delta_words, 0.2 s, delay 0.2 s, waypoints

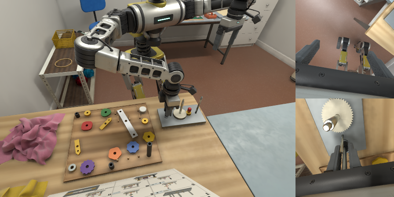R 100 516 439, 0 100 0, 17 0 -99, 17. L 371 315 692, 0 100 0, -84 0 -55, 110. Base. Camera 571, 2 71 71, 100 -2 0

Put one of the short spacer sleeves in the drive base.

R right 0 ccw 1 open 13 L left 1 away 1 B500500500
